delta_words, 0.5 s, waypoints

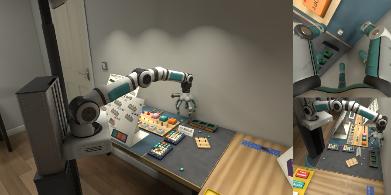R 282 555 1234, 2 100 3, 84 -3 55, 108, tips 0 -67 147, 62 -20 147, 35 42 147, -38 52 147, -61 -20 147. Base. Camera 644, -1 34 94, 100 2 0

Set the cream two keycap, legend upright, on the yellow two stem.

R left 3 down 6 away 1 tipnear 2 ccw 3 tipleft 1 close 32t500516500i480507500m488489499r513482500l520507500 B501500500
